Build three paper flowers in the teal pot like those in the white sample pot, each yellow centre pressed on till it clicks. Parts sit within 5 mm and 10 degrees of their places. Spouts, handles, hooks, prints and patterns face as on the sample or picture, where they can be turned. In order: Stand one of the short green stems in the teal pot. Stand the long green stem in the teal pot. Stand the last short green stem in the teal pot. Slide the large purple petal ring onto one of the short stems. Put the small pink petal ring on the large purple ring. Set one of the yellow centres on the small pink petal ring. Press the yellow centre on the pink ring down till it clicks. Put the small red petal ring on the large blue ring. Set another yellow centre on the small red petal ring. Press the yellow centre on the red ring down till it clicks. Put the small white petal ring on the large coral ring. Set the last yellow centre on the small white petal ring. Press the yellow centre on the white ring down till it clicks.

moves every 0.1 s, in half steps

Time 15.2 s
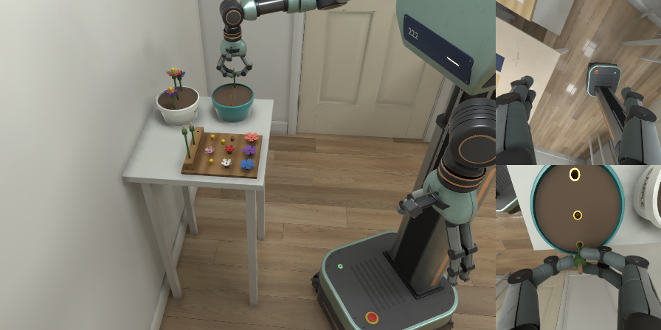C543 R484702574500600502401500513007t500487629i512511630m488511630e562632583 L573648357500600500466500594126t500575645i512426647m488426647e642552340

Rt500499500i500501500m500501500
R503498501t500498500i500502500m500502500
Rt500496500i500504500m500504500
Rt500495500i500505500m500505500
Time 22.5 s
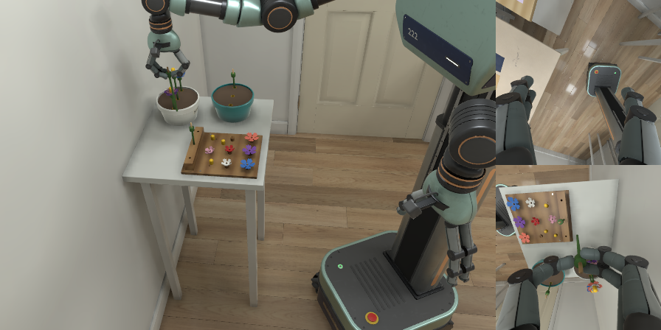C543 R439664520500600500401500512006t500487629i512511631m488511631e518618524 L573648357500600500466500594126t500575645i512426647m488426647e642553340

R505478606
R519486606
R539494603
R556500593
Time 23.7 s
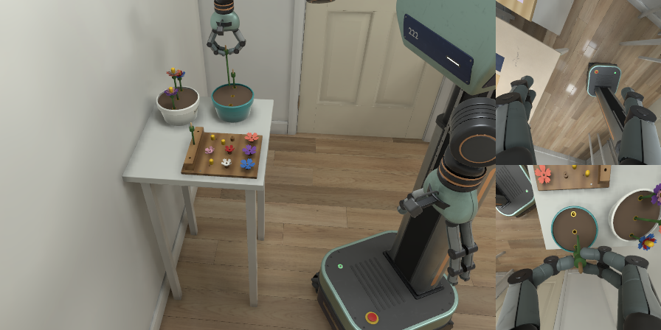C543 R480673561500600501401499510006t500487629i512511631m488511631e555627582 L574648357500600500466500594126t500575645i512426647m488426647e642552340

R529536505
R511530503
R503516501
hold
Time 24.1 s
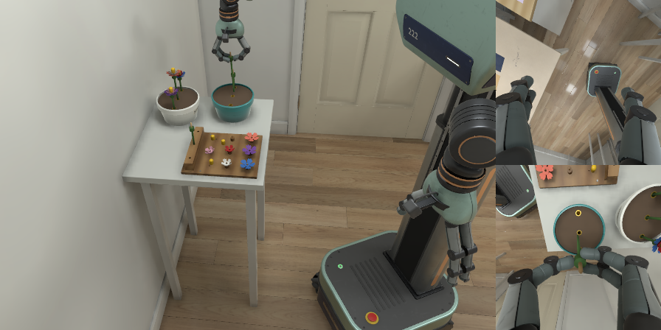C543 R482679561500600500401500511006t500487629i512511631m488511631e558626585 L573648357500600500466500594126t500575645i512426647m488426647e642552340

hold
hold
hold
hold
hold
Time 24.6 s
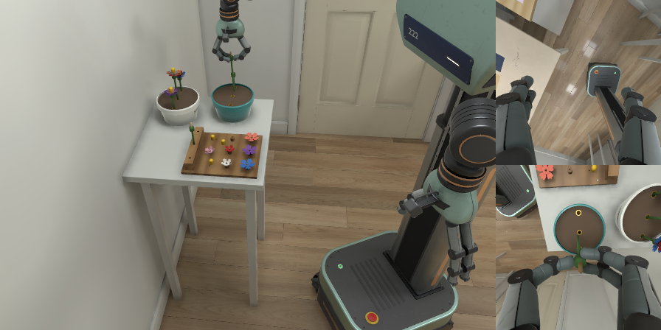C543 R483678562500600500401500511006t500487629i512511631m488511631e558626585 L573648357500600500466500594126t500575645i512426647m488426647e642552340

hold
hold
R503498498
hold
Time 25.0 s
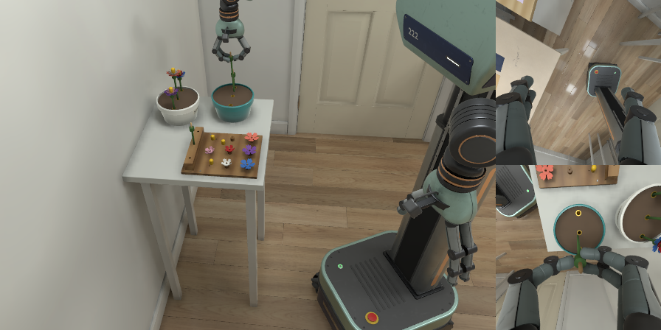C543 R483679561500600500401500511006t500487629i512511631m488511631e558626585 L573648357500600500466500594126t500575645i512426647m488426647e642552340

hold
R502498499
hold
R502500499
R499506498498500501500
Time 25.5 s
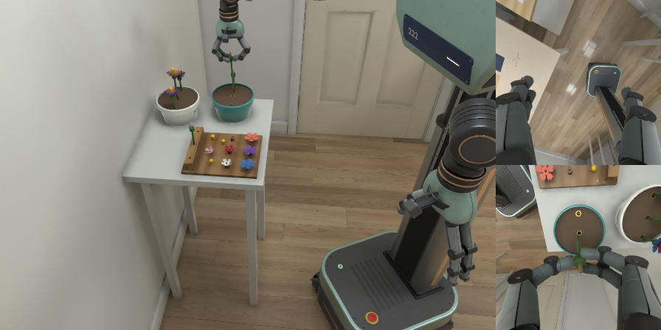C543 R482679561500600501401500511006t500487629i512511631m488511631e558626585 L573648357500600500466500594126t500575645i512426647m488426647e642552340

R498514497498500504500
R499518498498500504500
R502518499
R503510501
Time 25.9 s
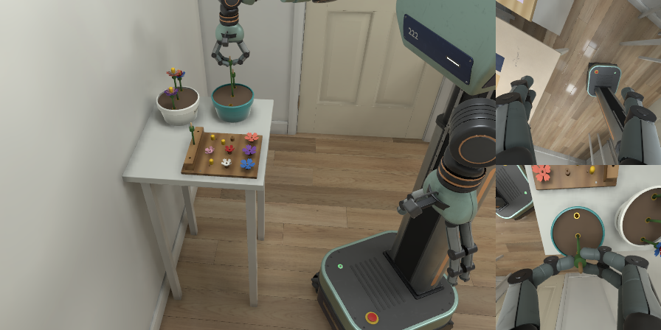C543 R482682561498600499401498511006t500487629i512511631m488511631e559628584 L573648357500600500466500594126t500575645i512426647m488426647e642552340

hold
hold
hold
R503508501
R501520502
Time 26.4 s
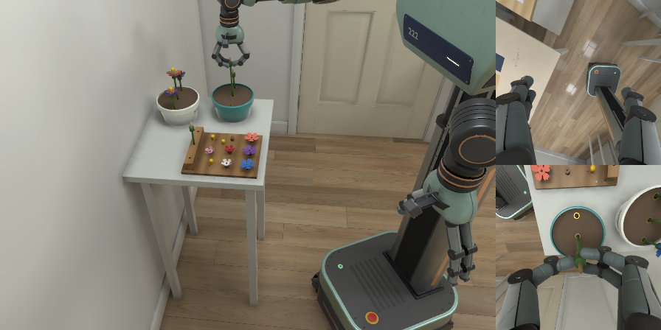C543 R482684561498600499401498511006t500487629i512511631m488511631e559629584 L573648357500600500466500594126t500575645i512426647m488426647e642552340

R503530501
R503532501
R504528500i500497498m500498499
R503520501t500502499i500498499
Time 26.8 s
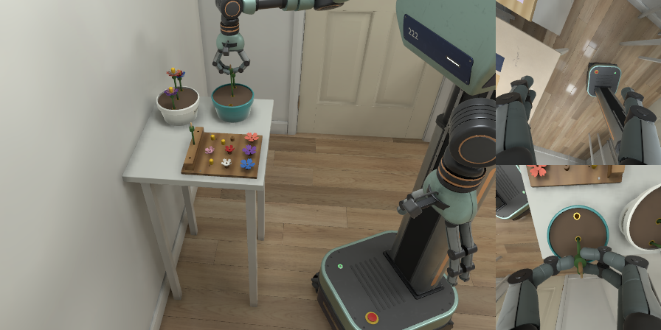C543 R482690561498600499401499511006t500487629i512511631m488511631e560633582 L573648357500600500466500594126t500575645i512426647m488426647e642552340

R503512501t500501500i500499500m500499500
Rt500499500i500501500m500501500
R503498501t500498500i500503500m500502500
Rt500496500i500504500m500504500
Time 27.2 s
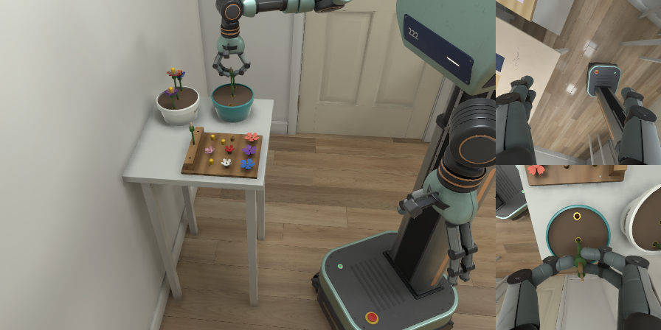C543 R482692561498600499401498511008t500486630i512511631m488511631e560634581 L573648357500600500466500594126t500575645i512426647m488426647e642552340

Rt500495500i500505500m500505500
Ri500505500m500506500
Rm500504500
hold
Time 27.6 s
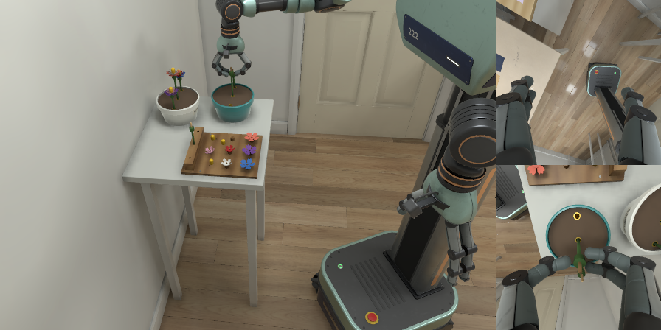C543 R482692561498600499401498511019t500481630i512517631m488517631e560634581 L573648357500600500466500594126t500575645i512426647m488426647e642552340

hold
hold
hold
R503482501
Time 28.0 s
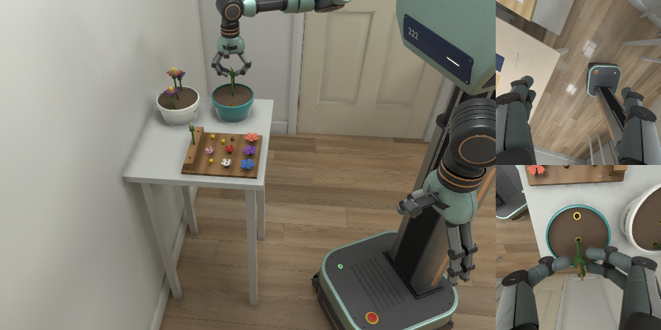C543 R482692561498600499401498511020t500481630i512518631m488518631e560634581 L573648357500600500466500594126t500575645i512426647m488426647e642552340

R502464499
R501448497
R495444489
R479458459
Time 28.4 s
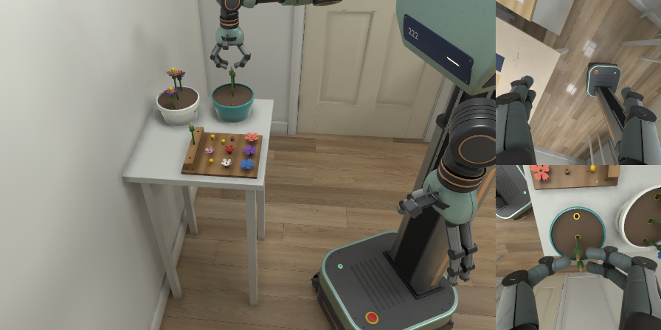C543 R481683560498600499401498511020t500481630i512518631m488518631e559629583 L573648357500600500466500594126t500575645i512426647m488426647e642552340

R463480429501500497500
R452494408502500496500
R446498399
R447502401
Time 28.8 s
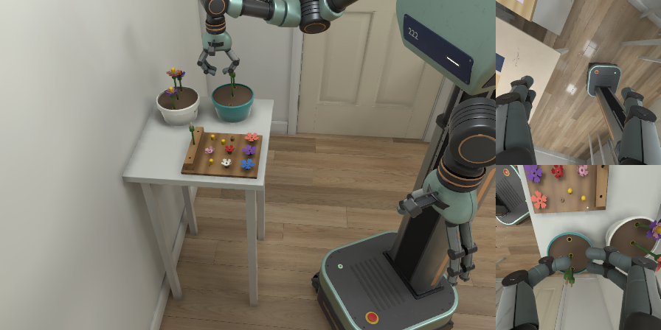C543 R471681543500600500401500511020t500481630i512518631m488518631e546642561 L573648357500600500466500594126t500575645i512426647m488426647e642552340

R450506401
R450512401
R452518405
R452530408
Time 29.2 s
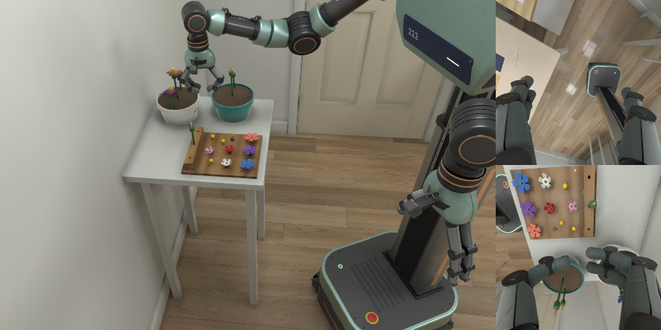C543 R460683522500600500401500511020t500481630i512518631m488518631e536644536 L573648357500600500466500594126t500575645i512426647m488426647e642552340

R453540414
R464548435
R477550460
R491544482
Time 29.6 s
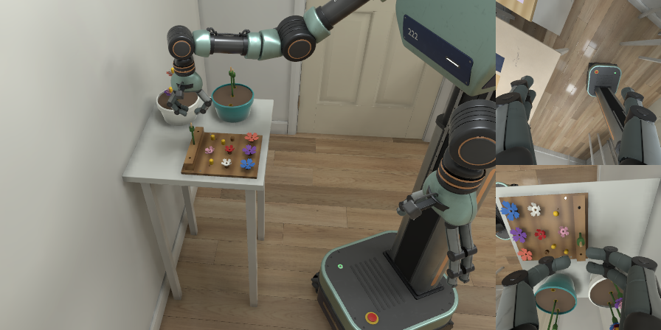C543 R452693507500600500401500511020t500481630i512518631m488518631e530639522 L573648356500600500466500594126t500575645i512426647m488426647e642552340

R500532496
R502516503
hold
hold
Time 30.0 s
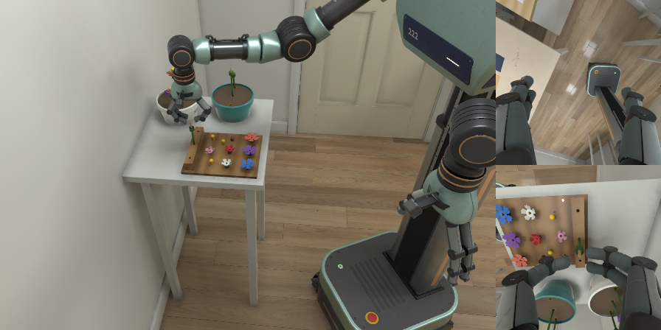C543 R452698506500600500401500511020t500481630i512518631m488518631e530639521 L573648357500600500466500594126t500575645i512426647m488426647e642552340

hold
hold
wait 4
R502498503
hold
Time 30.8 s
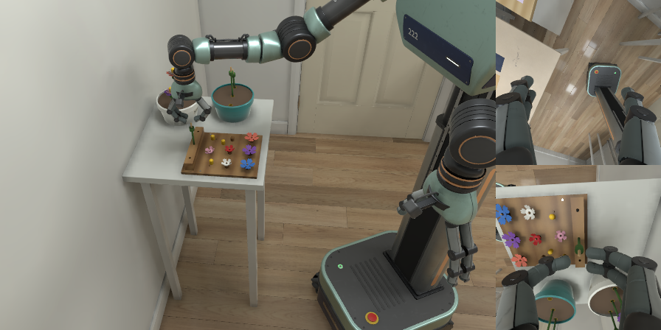C543 R452698506500600500401500511020t500481630i512518631m488518631e530639521 L573648357500600500466500594126t500575645i512426647m488426647e642552340

hold
hold
R504510502
R504524502
R504536502
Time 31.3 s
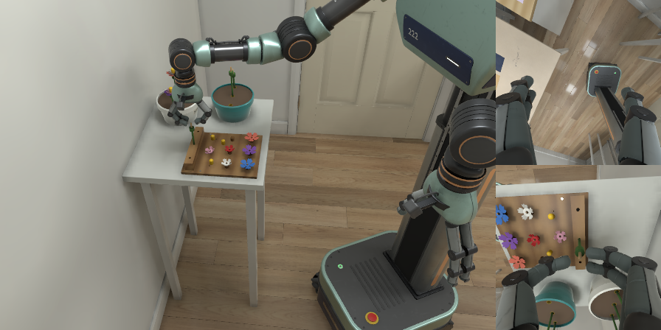C543 R452701507500600500401500511020t500481630i512518631m488518631e531639521 L573648357500600500466500594126t500575645i512426647m488426647e642552340

R504538502t500506500i500495500m500495500
R504532502t500507500
R501522502i500495500m500495500
Rt500504500i500495500m500494500
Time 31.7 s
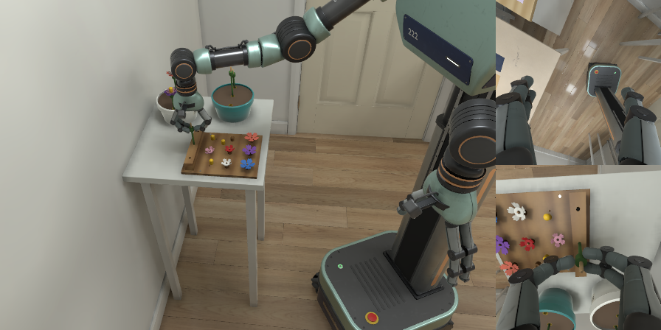C543 R452708507500600500401500511009t500487630i512513631m488513631e530639520 L573648357500600500466500594126t500575645i512426647m488426647e642552340

Ri500495500m500495500
R504498502t500499499i500499499m500499499
Rt500501497i500499498m500499498
Ri500499498
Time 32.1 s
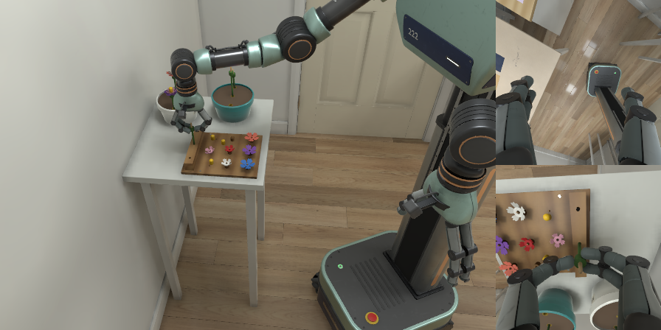C543 R452708507500600500401500511008t500487629i512512630m488512630e530639520 L573648357500600500466500594126t500575645i512426647m488426647e642552340

Rt500503498i500497499m500497499
hold
Ri500498500
R503494501m500498499
R503482501t500503499
R503466501i500498499
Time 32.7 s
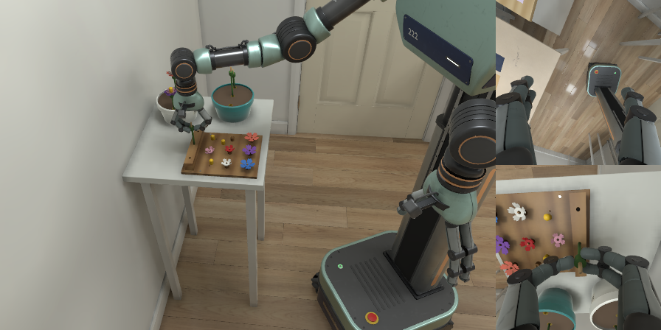C543 R452707507500600500401500511007t500487629i512511631m488511630e531639520 L573648357500600500466500594126t500575645i512426647m488426647e642552340

R502448503
R505438508
R522438531
R542444556
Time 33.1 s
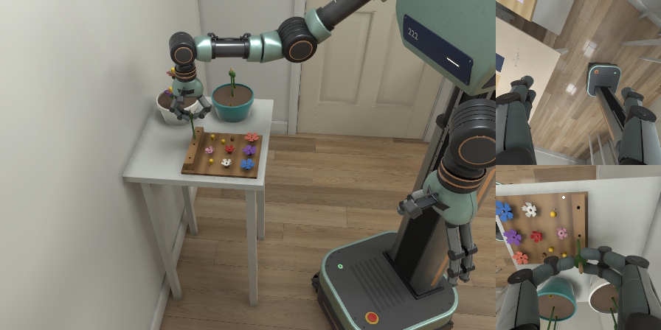C543 R453695509499600500401499511007t500487629i512511631m488511630e532641524 L573648356500600500466500594126t500575645i512426647m488426647e642552340

R556452578
R561460587
R562468588
R562474588
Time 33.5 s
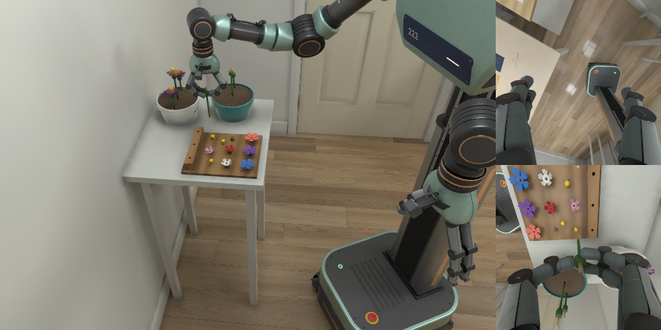C543 R466686526499600500401499511007t500487629i512511631m488511630e542647543 L573648357500600500466500594126t500575645i512426647m488426647e642552340

R561480589
R562486588
R553498573499502498500
R543512558
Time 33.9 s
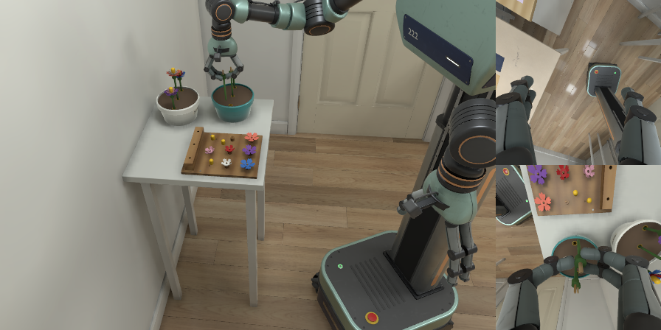C543 R478684544499600500401499511007t500487629i512511631m488511630e553643567 L573648357500600500466500594126t500575645i512426647m488426647e642552340

R524522530
R510524513
R501514502
hold
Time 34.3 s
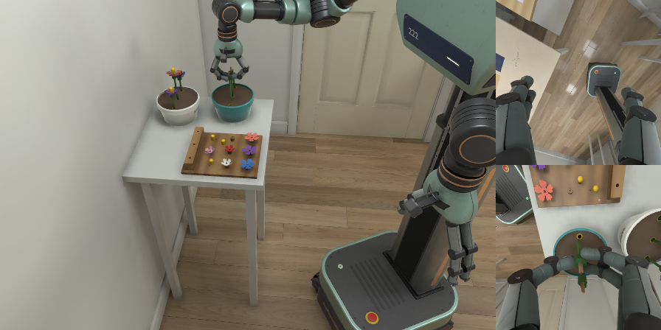C543 R481688548500600500401500512007t500487629i512511631m488511630e556641572 L573648357500600500466500594126t500575645i512426647m488426647e642552340

hold
hold
hold
R502508499499500503500
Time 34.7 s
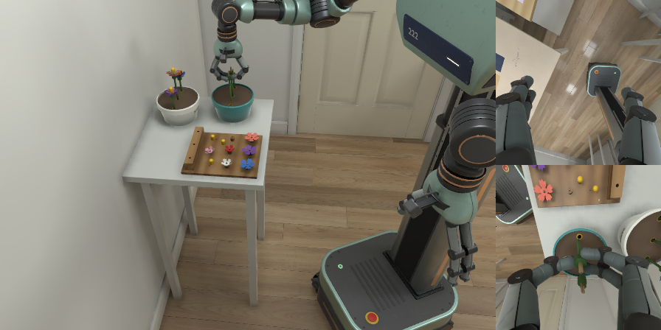C543 R481688548500600500401500512007t500487629i512511631m488511630e556641572 L573648357500600500466500594126t500575645i512426647m488426647e642552340

R500518496
R500522496499500503500
R499518498
R501510502
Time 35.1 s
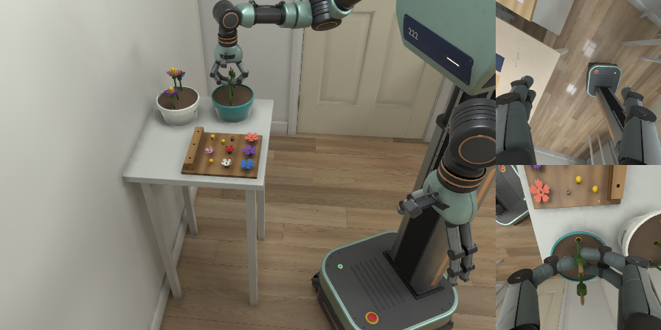C543 R480693547498600500401498512007t500487629i512511631m488511630e557643570 L573648357500600500466500594126t500575645i512426647m488426647e642552340

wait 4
R502498499
hold
R502498499
hold
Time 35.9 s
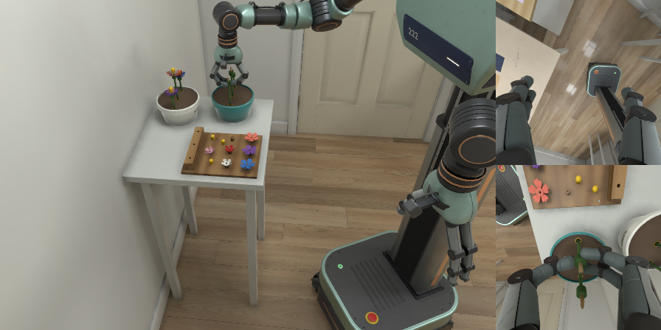C543 R480693547498600500401498512007t500487629i512511631m488511630e557643570 L573648357500600500466500594126t500575645i512426647m488426647e642552340

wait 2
R503490501501500502500
R503484501
R504492502
R504506502
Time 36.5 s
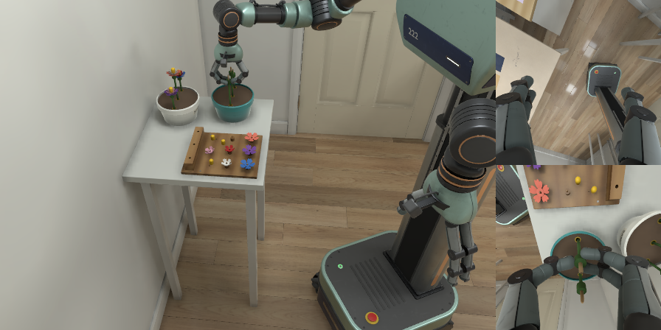C543 R480691547497600500401497512007t500487629i512511631m488511630e557643571 L573648357500600500466500594126t500575645i512426647m488426647e642552340

R503508501
hold
hold
Rt500502500i500497498
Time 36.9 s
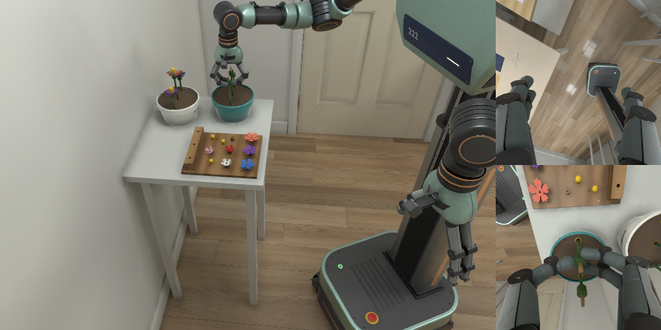C543 R480693547498600500401498512007t500487629i512511631m488511630e558643570 L573648357500600500466500594126t500575645i512426647m488426647e642552340

hold
hold
R504510502
R504520502
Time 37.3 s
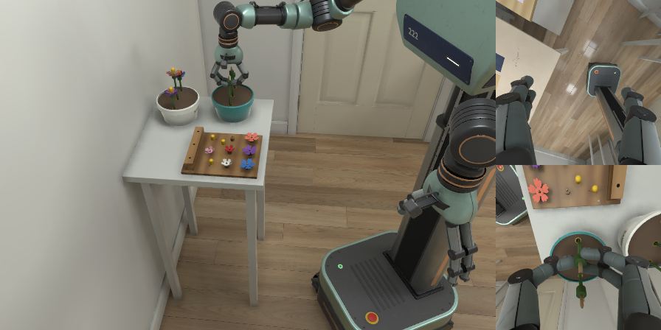C543 R481694547497600500401497512007t500487629i512511630m488511630e558643570 L573648357500600500466500594126t500575645i512426647m488426647e642552340

R503530501
R500534500
R500532500
R502522499t500502499i500498499
